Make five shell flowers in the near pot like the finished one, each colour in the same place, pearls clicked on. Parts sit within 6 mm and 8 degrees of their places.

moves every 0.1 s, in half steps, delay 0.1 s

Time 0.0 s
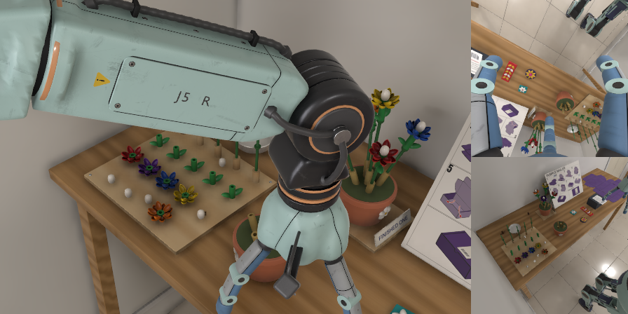C540 R520638359499600500429500570142t500418647i571541647m429541647e439551333

hold
B503502500
B510507500
B520515500
B530522500
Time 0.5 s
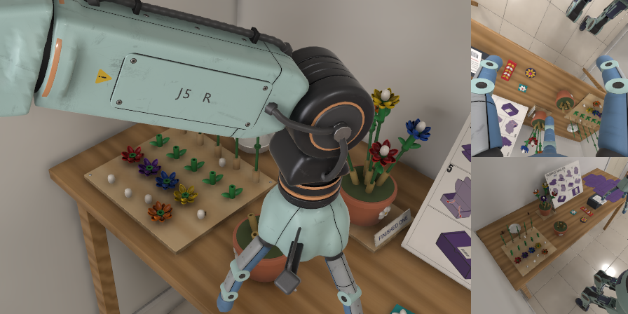C540 R520638361499600500429500570142t500418647i571541647m429541647e440551335

B538528500
B542531501
B544532501
B545532501
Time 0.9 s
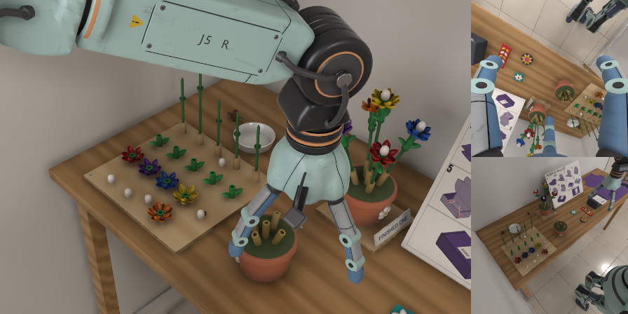C540 R523638383499600500429500570142t500418647i571541647m429541647e443551354

B543531500
B538528500
B531523500
B524517500
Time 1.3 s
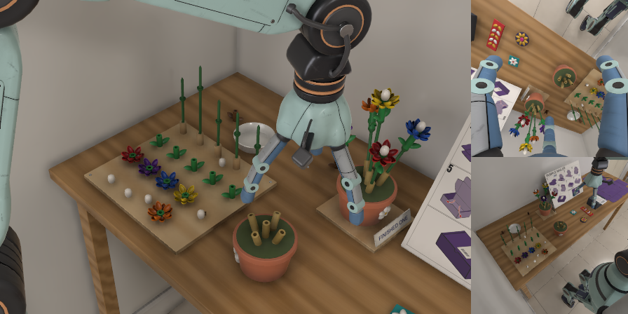C540 R527638407499600499429500570142t500418647i571541647m429541647e447551381

B513510500
hold
hold
hold
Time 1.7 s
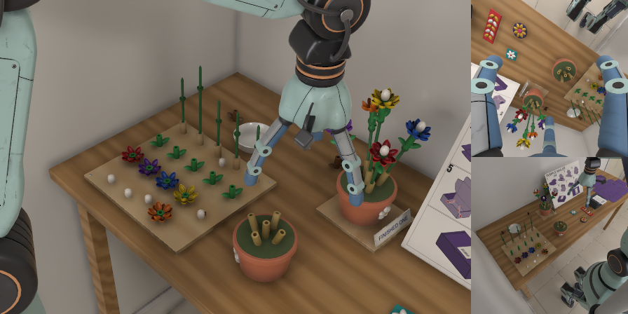C540 R527638411499600499429500570142t500418647i571541647m429541647e447551385

hold
hold
hold
hold
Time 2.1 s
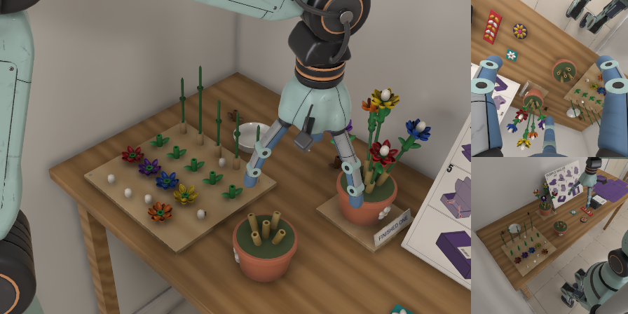C540 R527638411499600500429500570142t500418647i571541647m429541647e447551385

hold
hold
R493488517t500509500i492495500m508495500
R485478537t500512500i490494500m510494500
R474480563500502500500t500511500i491495500m509495500
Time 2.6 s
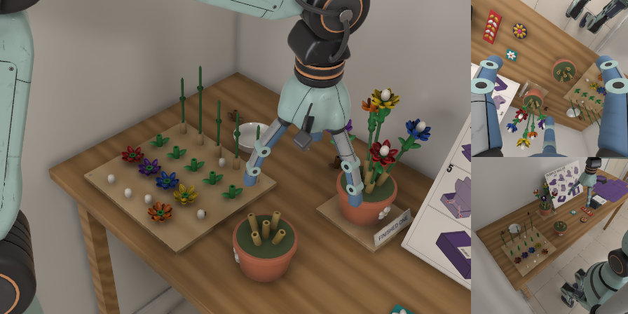C540 R527637412499600500429500570142t500421647i568539647m432539647e447551385

R468488583500506500500t500508499i491495499m509495499
R462496593502506501500t500506500i491495500m509495500
R461502597502506501500t500505500i491495500m509495500
R462506598502508501500t500506500i490494500m510494500
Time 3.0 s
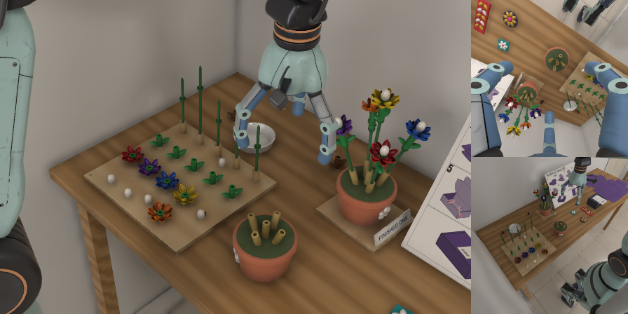C540 R519634431500600499431500573110t500435647i554531647m446531647e447551388

R463508596502508501500t500507500i490494500m510494500
R463508596502506501500t500508500i490494500m510494500
R461510597502506501500t500508500i490494500m510494500
R461510597502508501500t500508500i490494500m510494500
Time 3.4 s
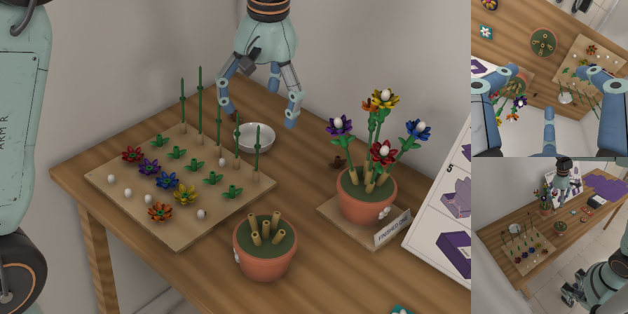C540 R512636450500600499435501576089t500442647i544525647m456525647e449553393

R463510596502508501500t500508500i489494500m511494500
R462512598502508501500t500509500i489494500m511494500
R462514598503508499500t500512500i489494500m511494500
R462514595503506499500t500512500i489494500m511494500
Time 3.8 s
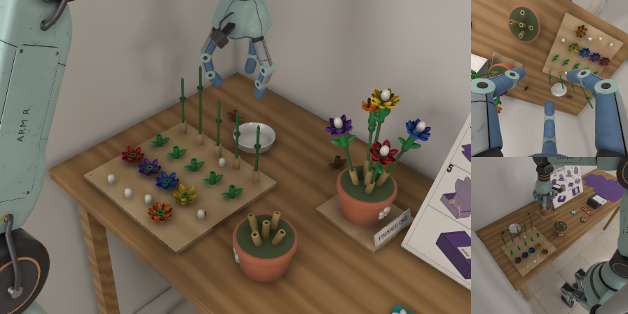C540 R504638471500600499440501580063t500453647i531518647m469518647e453557403

R462514595502506501500t500512500i495497500m505497500
R462516598502508501500t500512500i495497500m505497500
R463516596502508501500t500513500
R463518596502508501500t500505498i491495497m509495497
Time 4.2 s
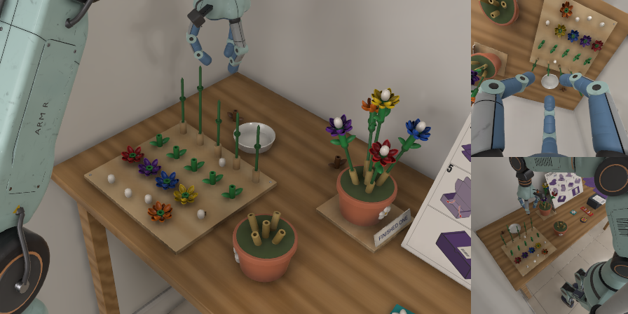C540 R494642495500600499445501583036t500471647i521512647m479512647e455566420

R465522592502506501500t500519491i473485484m527485484
R465526592502506501500t500508497i490494495m510494495
R465530588t500517493i483490489m517490489
R473534565501502498500t500492505i513509507m487509507
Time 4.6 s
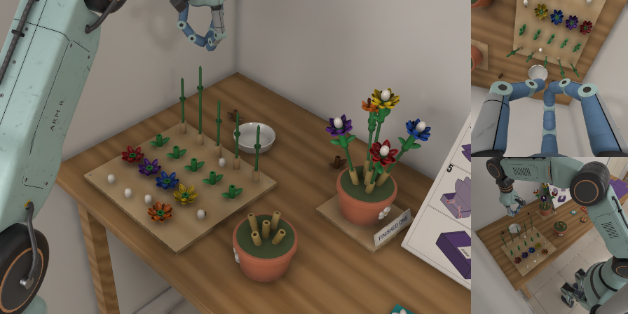C540 R488646512500600499449500586002t500486641i506502640m494502640e455575432

R485530537501502498500i513509507m487509507
R493518517t500490505
R500506504502500501500
hold
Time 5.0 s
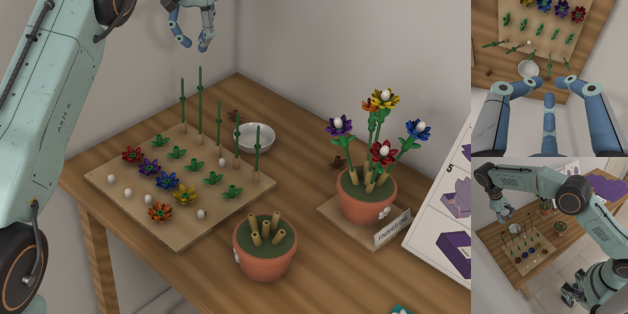C540 R483652522500600499450501587024t500479646i517510646m483510646e454584440

R500500500
R500502500
R502518501
R503538504
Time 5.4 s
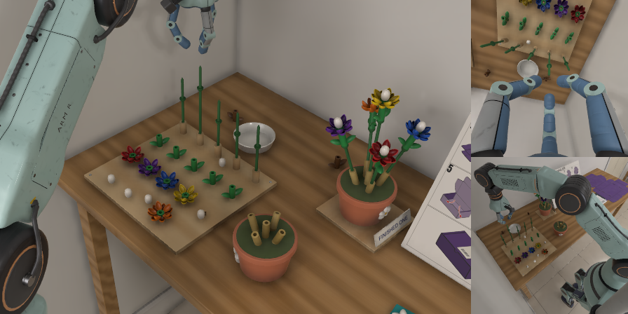C540 R484653522500600500450500586028t500478647i519511647m481511647e455584440

R503560506
R503576504
R501580503
R502580501
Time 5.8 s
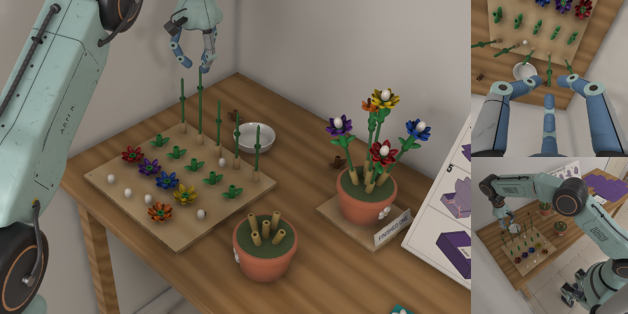C540 R484669523500600499450500586028t500478647i519511647m481511647e456588443

R502564501
R500548500
R498526499
R500508500
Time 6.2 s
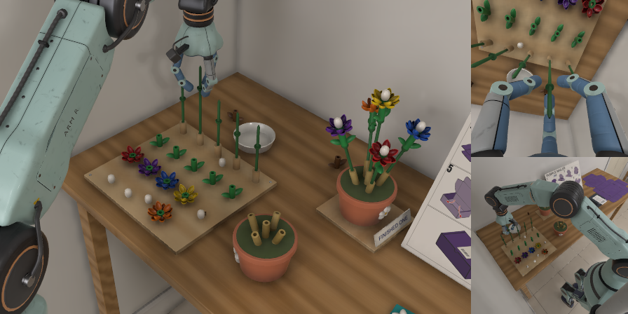C540 R484680523500600500450500586028t500478647i519511647m481511647e457591444

hold
hold
R499514502
R499528502
R500528500
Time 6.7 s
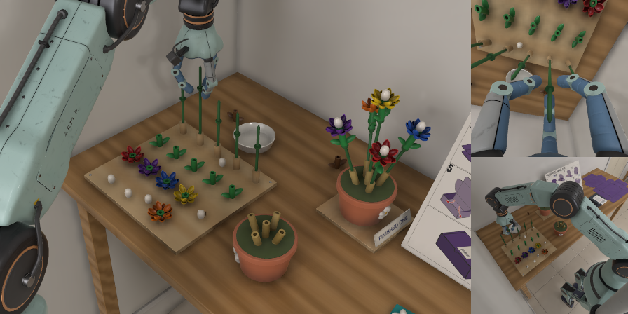C540 R484682523500600500450500586028t500478647i519511647m481511647e457592445

R500520500
R500510500
hold
hold
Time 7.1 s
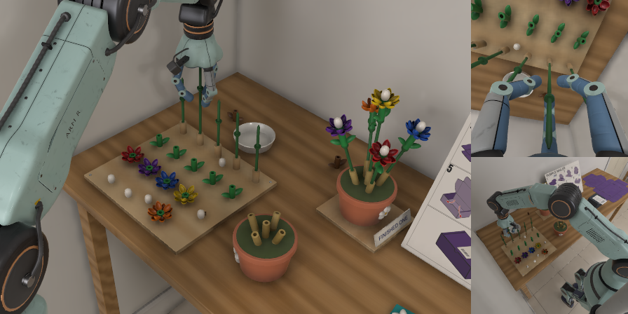C540 R484685523500600500450500586028t500478647i519511647m481511647e457593445

Rt500505500i496498500m504498500
hold
Rt500505500i495497500m505497500
Rt500505500i495497500m505497500
Rt500505500i495497500m505497500
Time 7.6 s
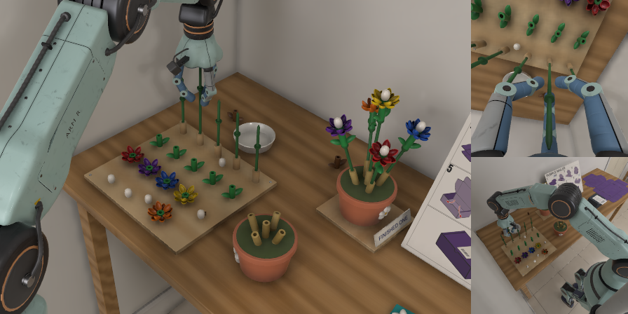C540 R484685523500600500450500586019t500483647i515509647m485509647e457593445

Rt500505500i495497500m505497500
Rt500505500i495497500m505497500
Rt500505500i495497500m505497500
Rt500505500i495497500m505497500
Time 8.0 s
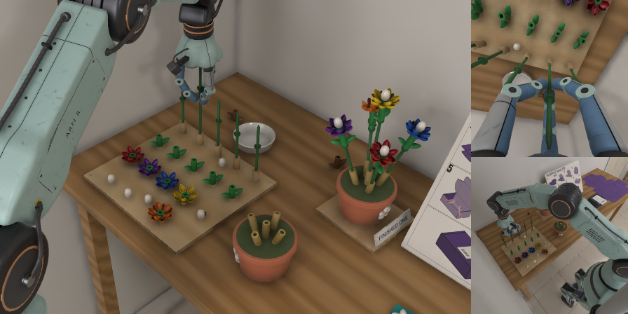C540 R484685523500600500450500586005t500490647i509505647m491505647e457593445

Rt500503499i496498498m504498498
Rt500507495i490494493m510494493
Rt500512492i484491488m516491488
Rt500513492i483490488m517490488
Ri484491489m516491489
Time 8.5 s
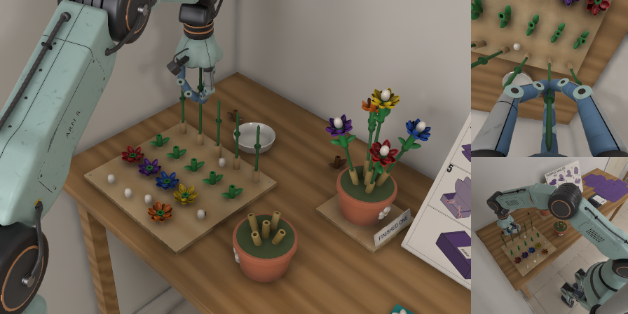C540 R484685523500600500450500586000t500492646i507504646m493504646e457593445

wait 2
R500492500
R500480500
R500466500
R500458500
R500464500
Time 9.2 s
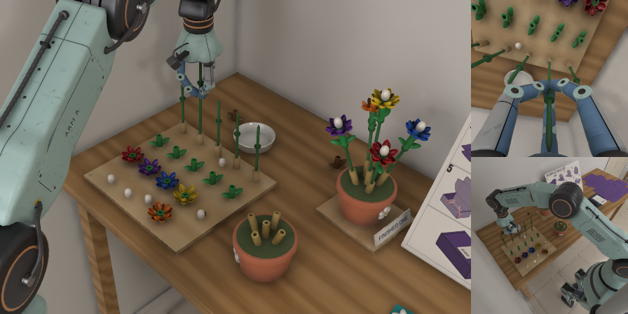C540 R484681524500600500450500586000t500492646i507504646m493504646e457591445

R500472500
R500484500
R500494500
R500500500
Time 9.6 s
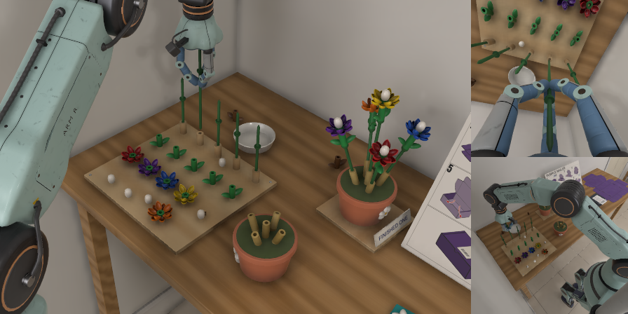C540 R484675523500600500450500586000t500492646i507504646m493504646e456589443

hold
R502498496
R506482485
R512466468
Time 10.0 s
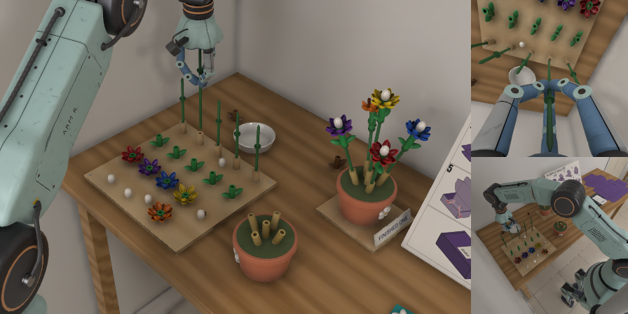C540 R484674523500600500450500586000t500492646i507504646m493504646e456589443

R523458440
R531460415
R536462401
R538468398
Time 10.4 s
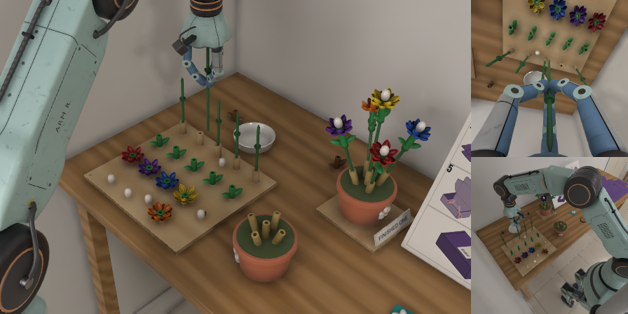C540 R491665506500600500450500586000t500492646i507504646m493504646e457574429

R540472397
R539474399
R539476396
R538478398
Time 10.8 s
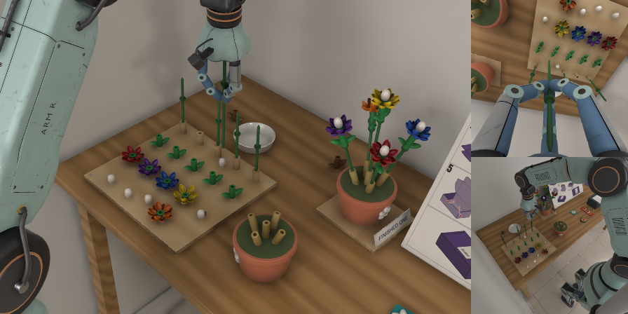C540 R498659486500600501450499586000t500492646i507504646m493504646e457565417

R539480399
R540482397
R540484397
R539486396
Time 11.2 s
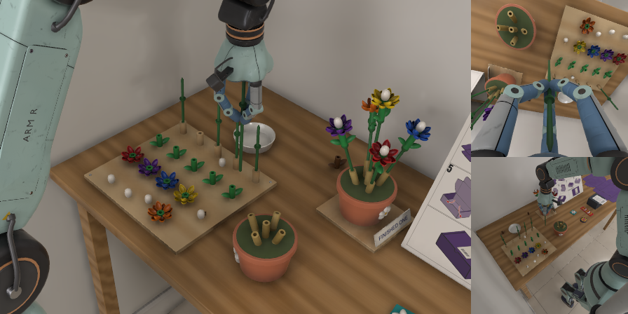C540 R507655464500600501450499586000t500492646i507504646m493504646e455558404

R538492398
R536498406
R529512427
R521520452
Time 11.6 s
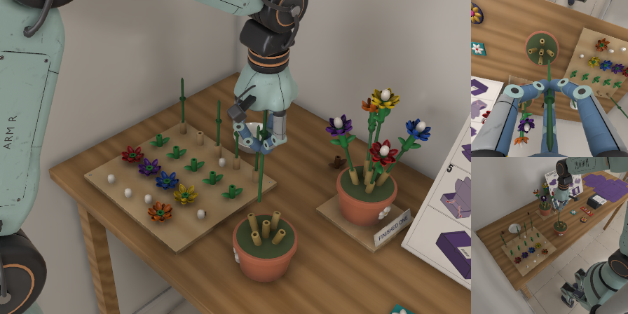C540 R515654441499600501450499586000t500492646i507504646m493504646e452553393

R510516476
R503506495
hold
hold
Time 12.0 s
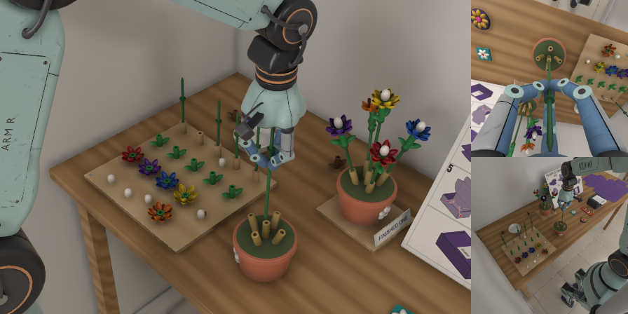C540 R517657438499600500450500586000t500492646i507504646m493504646e453554393

R501508498504500497500
R499516497507500495500
R499516497506500497500
R498514499
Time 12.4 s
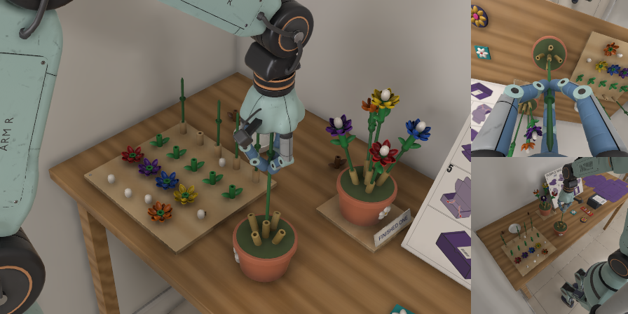C540 R517659437502600504450498586000t500492646i507504646m493504646e452553392

R500512500
R502512501
hold
hold
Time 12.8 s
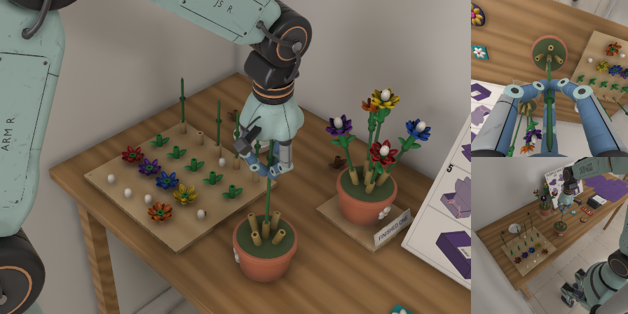C540 R517661438502600504450497586000t500492646i507504646m493504646e453554392

R498500499
hold
R500502500
R500512500
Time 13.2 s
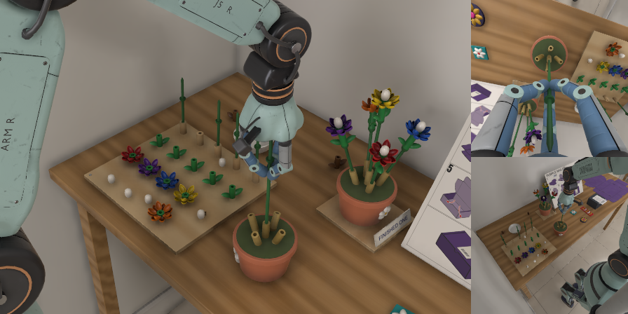C540 R517661437502600504450497586000t500492646i507504646m493504646e453554392

R500524500
R500530500
R502528501t500509495i488493492m512493492
R500518500t500503499i496497498m504498498
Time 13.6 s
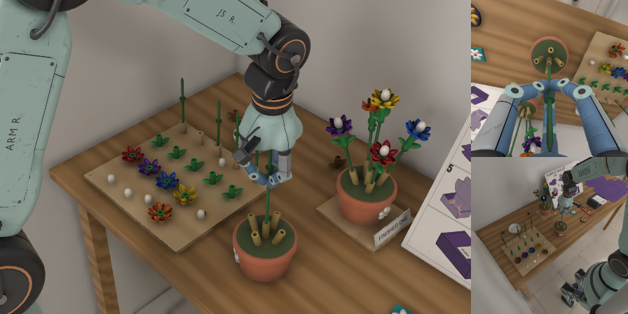C540 R517667437502600504450497586000t500492646i507504646m493504646e455554394

Rt500499500i501501500m499501500
Rt500497500i503502500m497501500
R500500500t500495500i504502500m496502500
Rt500486500i512507500m488507500
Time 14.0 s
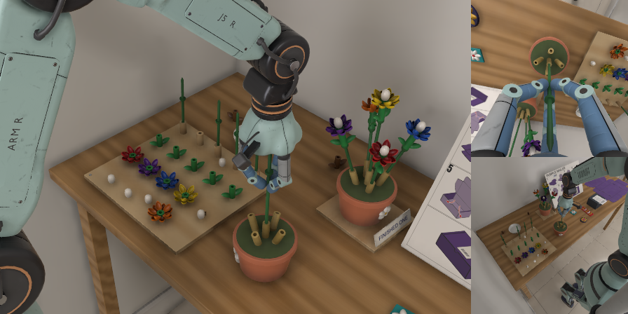C540 R517668437502600504450497586005t500489646i509505647m491505647e456555394

Rt500490500i510506500m490506500
Ri507504500m494504500
Ri502501500
hold
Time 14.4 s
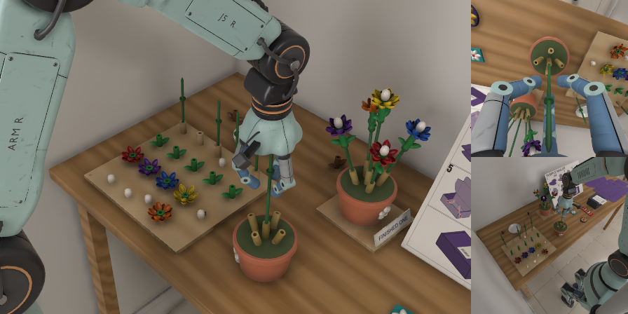C540 R517668437502600504450497586027t500478646i519511647m481511647e456555394

hold
hold
R500480500
R499456497
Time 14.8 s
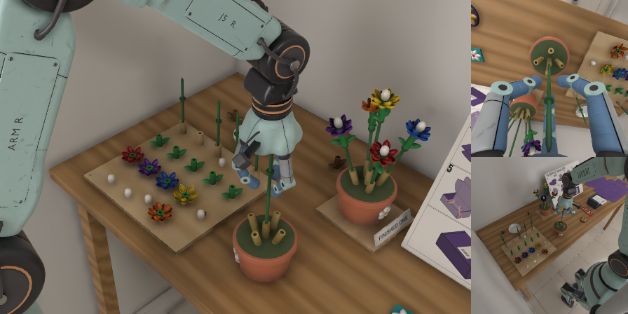C540 R517667438502600504450497586028t500478646i519511647m481511647e455555394

R499440497
R499434497
R499430497
R500430500
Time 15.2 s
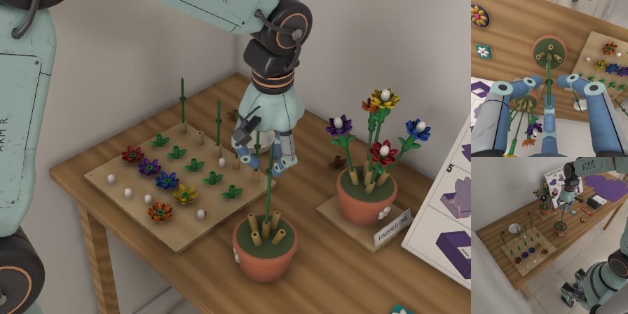C540 R516654437502600504450497586027t500478646i519511647m481511647e451553391

R498438512499500502500
R497450532
R498482560
R498514582
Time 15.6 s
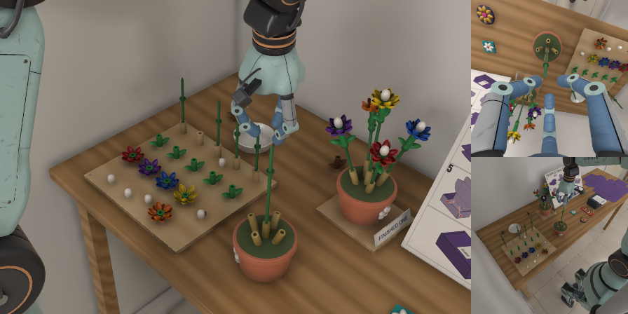C540 R516642441502600504450498586028t500478646i519511647m481511647e447551389

R497538591497500501500
R497548591
R497556588499500502500
R497558584
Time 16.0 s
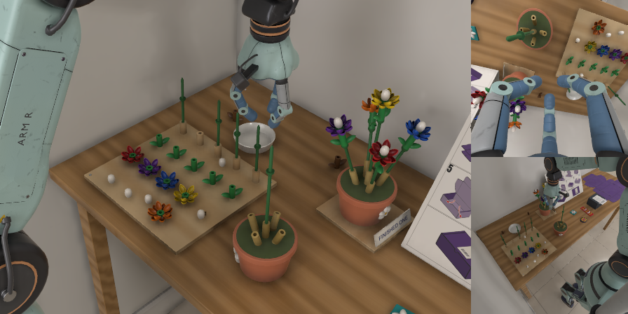C540 R515651461501600502450499586028t500478646i519511647m481511647e455557400

R498560582500500500500
R498562582
R498564580500500500500
R499568576
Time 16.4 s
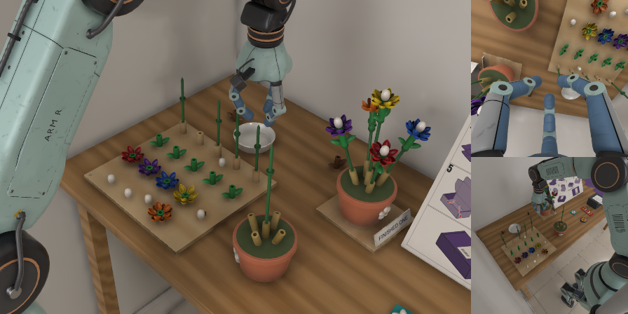C540 R515664479500600500450500586028t500478646i519511647m481511647e463566413

R499574567500500500500
R499576549
R499580529
R500578509
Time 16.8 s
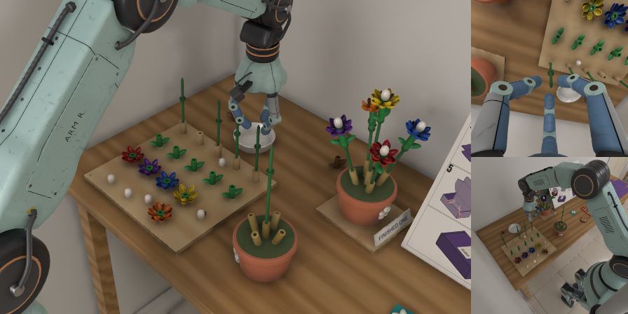C540 R514683492500600499450501586028t500478646i519511647m481511647e469580428

R500564500
R499550497
R501526498
hold
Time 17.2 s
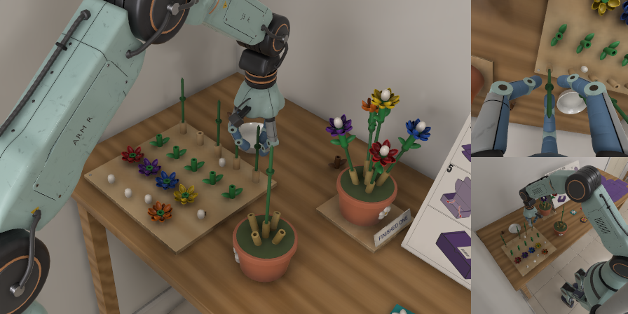C540 R514693492500600500450500586028t500478646i519511647m481511647e471584431

hold
hold
R499514502
R499528502
R500528500
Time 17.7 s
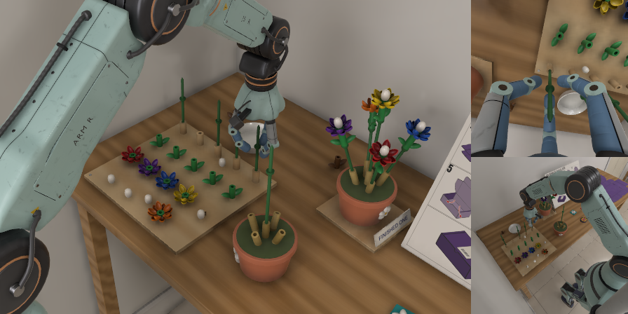C540 R514695492500600500450500586028t500478646i519511647m481511647e471585431

R500520500
hold
R500502500
Rt500504500i496498500m505497500
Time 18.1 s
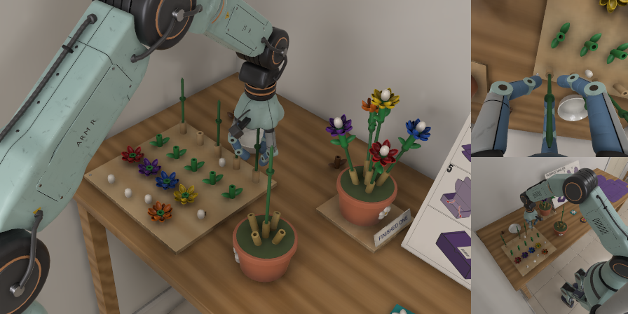C540 R514699492500600500450500586028t500478646i519511647m481511647e472587432

hold
Rt500504500i496497500m505497500
Rt500504500i495497500m505497500
Rt500504500i495497500m505497500
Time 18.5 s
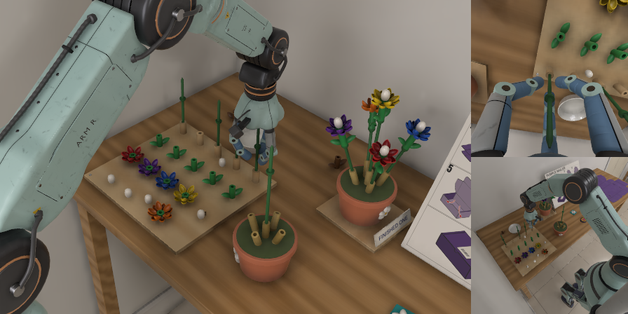C540 R514699492500600500450500586019t500482646i516509647m486508647e472587432

Rt500504500i495497500m505497500
Rt500504501i495497500m505497500
Rt500504500i495497499m505497499
Rt500505500i495497500m505497500
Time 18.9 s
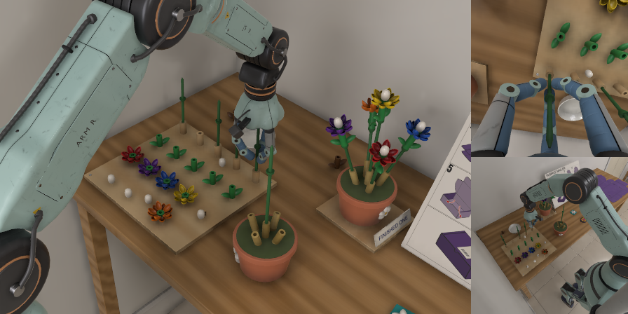C540 R514699492500600500450500586005t500488647i509505647m492505647e472587432

Rt500502499i499499499m501499499
Rt500505497i493496495m507496495
Rt500510494i487493491m513492491
Rt500513493i483491489m517490489
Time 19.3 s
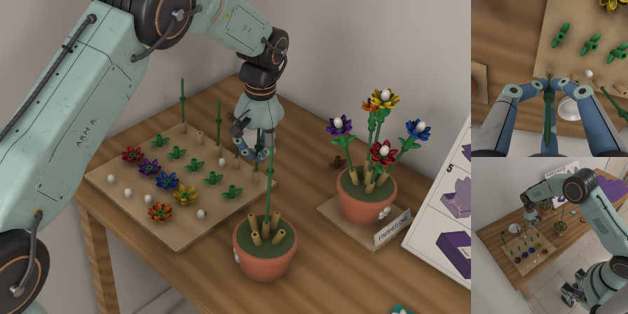C540 R514699492500600500450500586002t500489647i508504647m493504647e472587432

Ri484491490m516491489
Rm515491490
Rt500511494i489491492m512493492
Rt500509495i492492494m509494494
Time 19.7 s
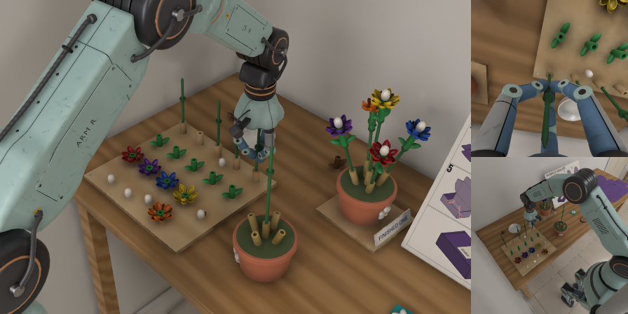C540 R514699492500600500450500586000t500490646i505505646m495503646e472587432

Rt500505498i496494497m506498497
Rt500501500i501497500m500503500
Rt500493500i508502501m492507501
Rt500488500i514504501m487510501
